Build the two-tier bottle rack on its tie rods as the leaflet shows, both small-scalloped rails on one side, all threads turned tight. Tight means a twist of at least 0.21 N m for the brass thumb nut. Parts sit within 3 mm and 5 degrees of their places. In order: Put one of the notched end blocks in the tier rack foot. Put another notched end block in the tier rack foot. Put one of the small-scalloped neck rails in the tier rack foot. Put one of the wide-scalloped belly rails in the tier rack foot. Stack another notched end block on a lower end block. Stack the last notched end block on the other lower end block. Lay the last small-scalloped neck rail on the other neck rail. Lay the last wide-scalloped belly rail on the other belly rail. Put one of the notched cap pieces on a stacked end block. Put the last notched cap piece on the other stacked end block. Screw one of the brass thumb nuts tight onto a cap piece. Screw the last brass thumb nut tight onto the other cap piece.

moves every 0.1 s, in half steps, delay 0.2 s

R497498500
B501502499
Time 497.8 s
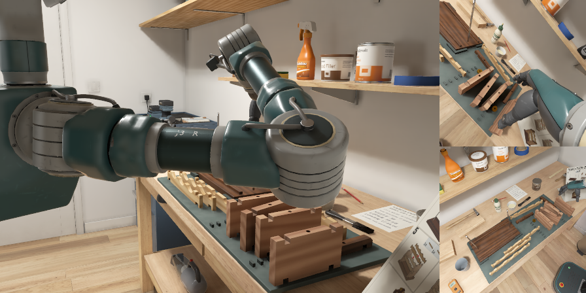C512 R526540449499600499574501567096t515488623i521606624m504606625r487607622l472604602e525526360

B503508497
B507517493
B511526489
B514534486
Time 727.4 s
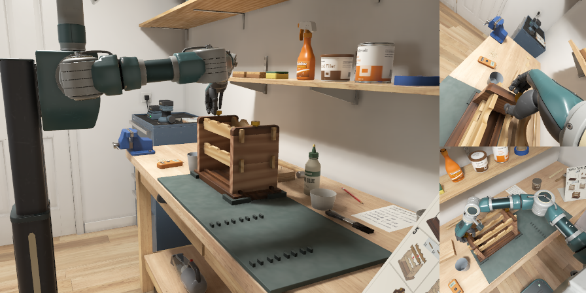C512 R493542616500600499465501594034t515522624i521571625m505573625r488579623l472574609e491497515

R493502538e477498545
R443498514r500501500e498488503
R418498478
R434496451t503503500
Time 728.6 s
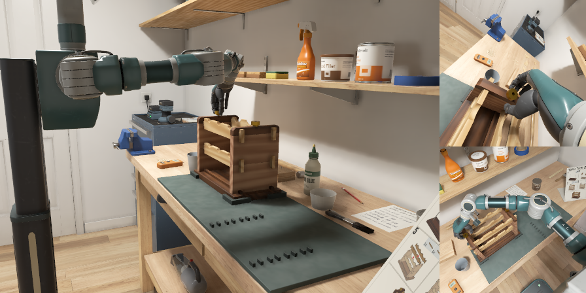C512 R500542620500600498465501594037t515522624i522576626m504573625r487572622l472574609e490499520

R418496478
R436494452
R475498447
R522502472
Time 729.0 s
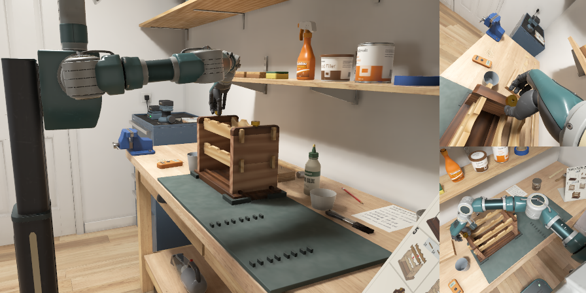C512 R493543621500600498466502594036t514520625i521571625m504571625r487571622l472574609e489496520

R552502502
R570502522
R567504525m500499500r500491499e482510549
R535504533m499494499r500497499e476502553
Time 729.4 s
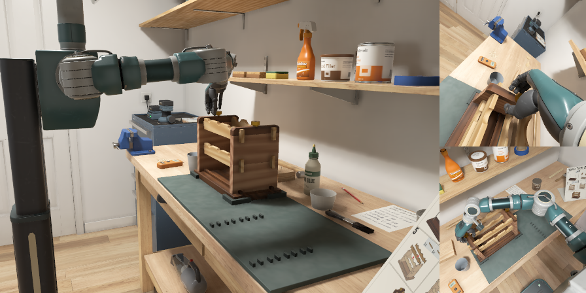C512 R493542616500600499465501594034t515522624i521571625m504572625r488579622l472574609e492497515

R493502538e476496547
R443498514r500501500
R419496477
R434496451
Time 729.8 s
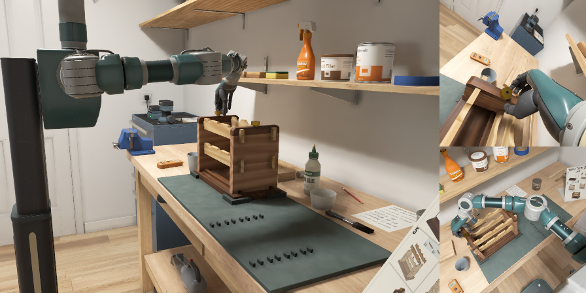C512 R501543623500600498466502594034t515522624i521572625m504571625r487571621l472574609e487498524

R475498447
R524500473
R553502504
R570504522e486510537
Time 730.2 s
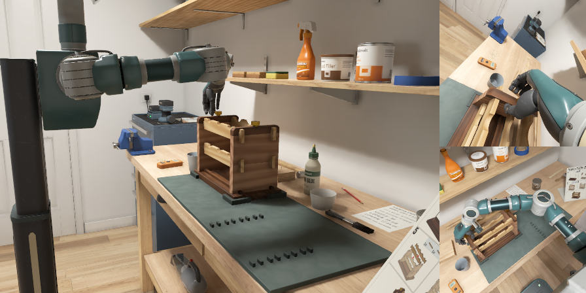C512 R490543616501600498466502594034t515522624i521571625m504571625r487572621l472574609e492496513

R567504525r499491499
R535502533r500497500
R493502538
R443498514r500501500
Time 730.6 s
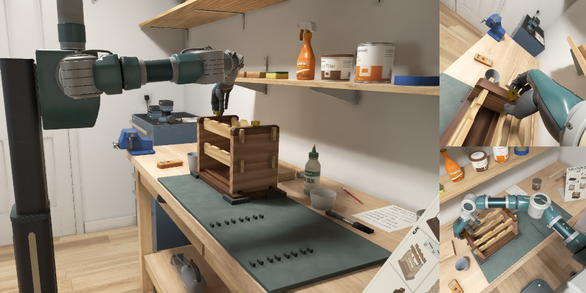C512 R500543619500600498465502594037t515522624i522576626m504573626r487572621l472574609e490498520

R418496478r500501500e519484456
R434496451e526484441
R475498447e521492445
R522502472
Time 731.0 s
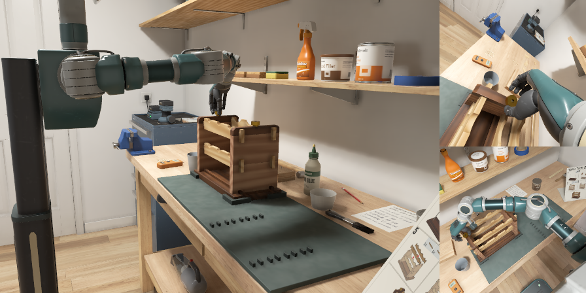C512 R493543621500600498466502594036t513520625i521571625m504571625r487571621l472574609e489497520

R553500504
R568502520
R567504525r500491499
R535504533r500497499
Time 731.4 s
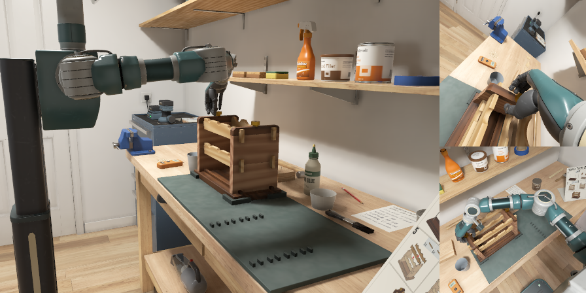C512 R493542616500600499465501594035t515522624i521571625m504573626r488579622l472574609e491497515

R493502538
R443498514r500501500e498488503
R418496478e519480456
R434498451
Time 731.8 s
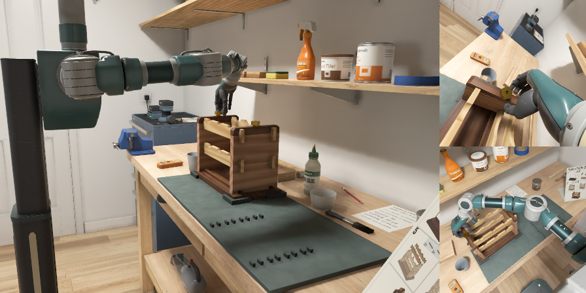C512 R501543623500600498466502594034t515522624i521572625m504571625r488571621l472574609e487499524

R475500447
R524500473
R553500504
R568502520
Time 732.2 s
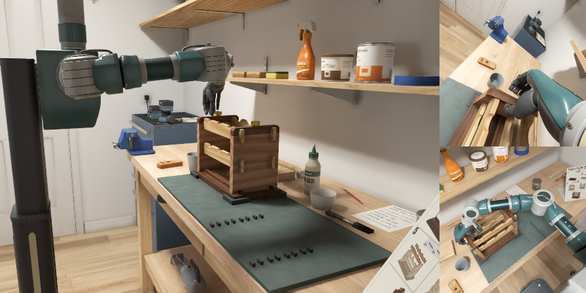C512 R490543616501600498466502594034t515522624i521571625m504571625r488572621l472574609e492496513

R568504523r499492499
R540504524
R505502522r500499500
R475498509i499495499r500501500e495492509
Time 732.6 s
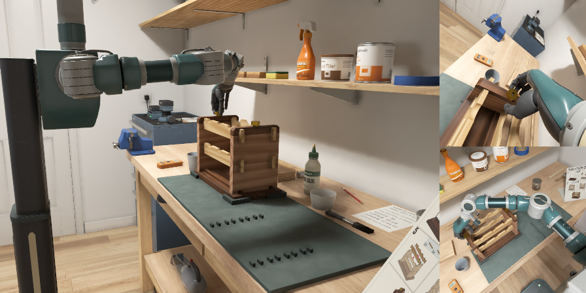C512 R500543619500600498465502594037t515522624i522576626m504573626r487572621l472574609e490499520

R465496496i499499500e504488488
R473498492
Ri500501500
hold
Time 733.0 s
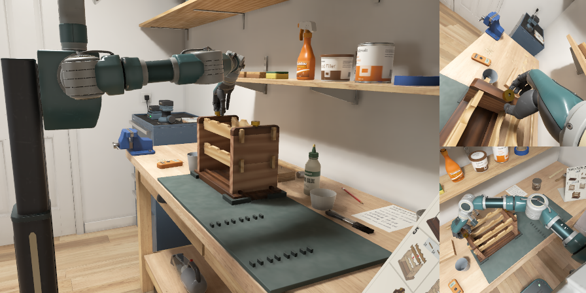C512 R499543621500600498466502594033t515522624i521571625m504571625r487572621l472574609e489497521

hold
hold
hold
hold
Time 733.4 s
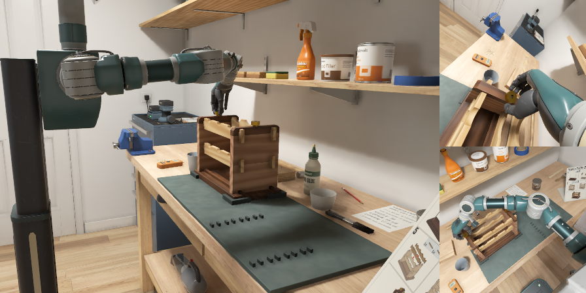C512 R498543621500600498466502594034t515522624i521571625m504571625r487572621l472574609e489497520

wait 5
R498500499
hold
hold
hold
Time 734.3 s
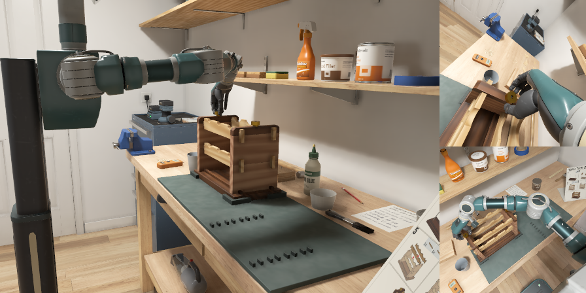C512 R498543621500600498466502594034t515522624i521572625m504571625r487572621l472574609e489497520

R467500500
R444500494
R453498473
R483498456
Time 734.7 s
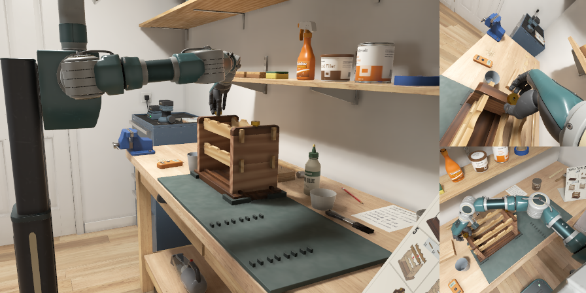C512 R494543621500600498466502594034t515522624i521572625m504571625r487572621l472574609e489497520

R521500473502500501500
R550500501
R566502519r500493499e487512536
R567502525r500491499e481508546
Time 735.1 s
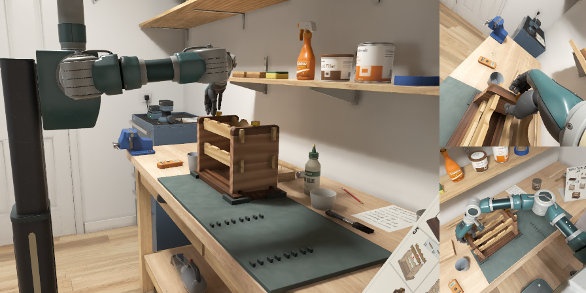C512 R492543616500600499465501594034t515522624i521572625m504571625r488579622l472574609e492497513

R535502533r500497500e477504555
R493502538i499494499m500497499e476498547
R443498514i500496500m500499500r500501500
R418496478i500499500m500501500r500501500
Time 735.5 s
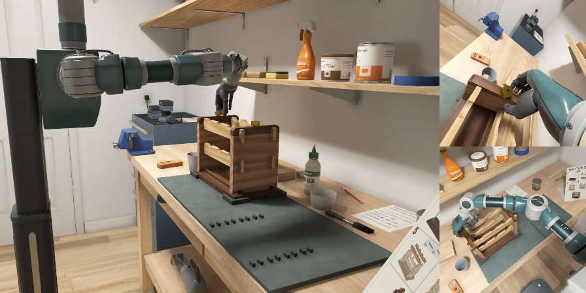C512 R502544622499600499466501594035t515522624i521573625m504571625r487571621l472574609e489499522

R436496452m500501500
R475500447
R524500473
R553502504
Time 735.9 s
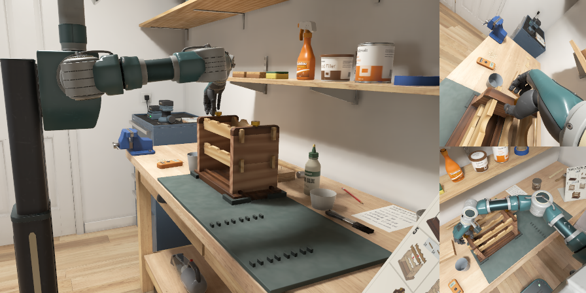C512 R490543617501600499466501594034t515522624i521571625m504571625r487572622l472574609e491496516

R568502520r500493499e487512539
R568504523r500491499e481504546
R541502525m499493499r500497500e480504545
R510502523m500495499r499500500
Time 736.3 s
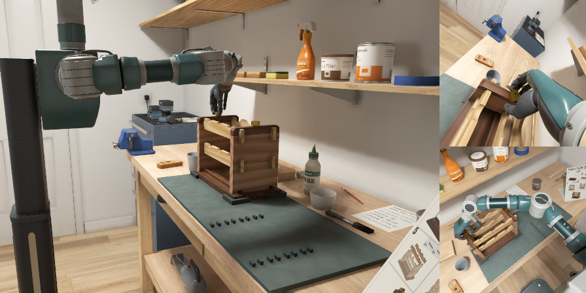C512 R498543619499600499465501594038t515522624i522573626m504577626r488572622l472574609e491498517

R477498510i499494500m500499500r500501500
R464498494i500498500r500501500
R473496492i501500500
R488498496i500501500
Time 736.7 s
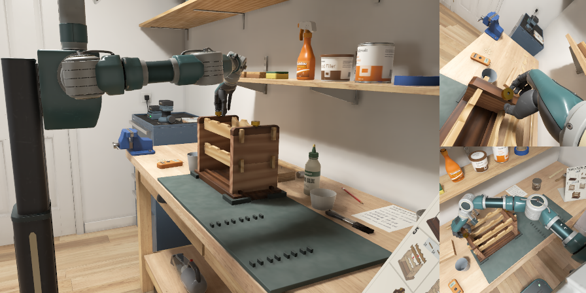C512 R500544622500600499466501594033t515522624i521571626m504571625r487571622l472574609e488498522

hold
hold
hold
hold
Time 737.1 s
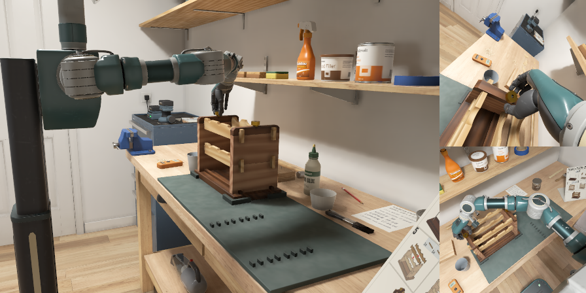C512 R498543621500600499466501594034t515522624i521571626m504571625r487571622l472574609e489498520

hold
R499500502t500506500i500494500m500494500r500494500l500495500
R499500504t500511500i500488500m500489500r500489500l500489500
Rt500512500i500487500m500488500r500488500l500488500
Rt501507498i500497498m500500499r500496500l501495500
R497500500t502524491i499491495m501498497
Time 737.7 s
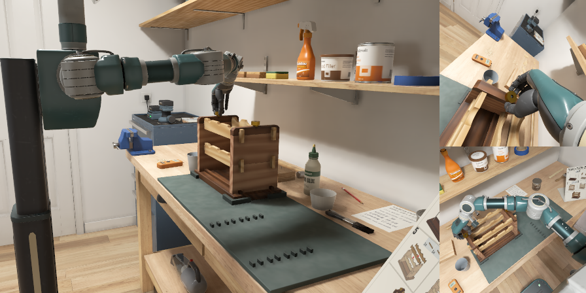C512 R498543621500600499466501594025t515526625i521567626m504566626r487566622l472568610e489498521

Rt504538482i499483492m501493495
R496498502500510500500t504539481i499479492m501490496
R496496505500524500500t504538482i499476492m501488496r500499500l500499500
R496496505500534500500i499476491r500498500e504476482
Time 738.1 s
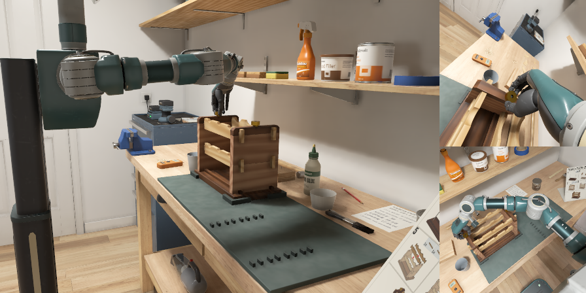C512 R498544621500600499466501594022t516529624i521566625m504566625r487561622l473563610e489498521

R496498505503538500500m500487495
R496498505503538500500m500487495
R499496504500540500500
R499496504500540500500t510538482i499478492
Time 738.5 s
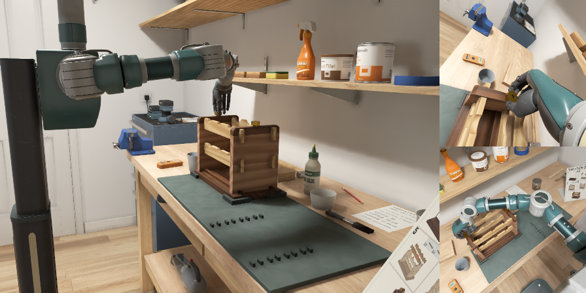C512 R498544621500600499487501599021t512530624i521565625m504566625r487560622l473562610e490494517

R499496504501540498500
R499496504501540498500e489458501
R498496506500540500500t512538481
R499496504500540500500
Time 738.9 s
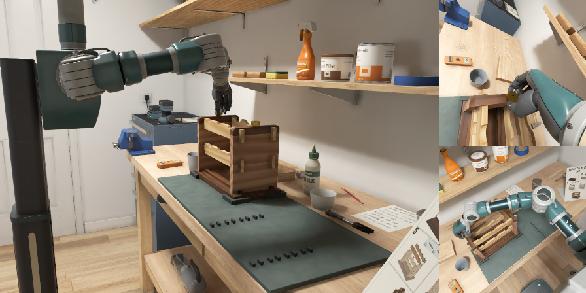C512 R498544621499600499514501599020t510530624i523564625m504566625r487560622l473562610e490488516

R499496504500540500500t515539481i496480492
R499496504501534498500
R498496503501524498500
R499496502501518498500t516539481e490484510
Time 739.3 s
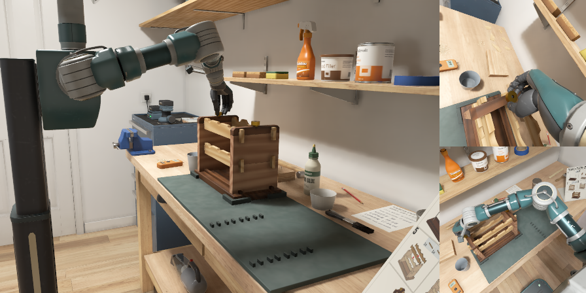C512 R498544621499600499541502591020t509530623i523563625m504566625r487560622l473562610e487480517

R500498503500514500500
R500498503500514500500
R499496502500516500500t517539480
R499498502500516500500
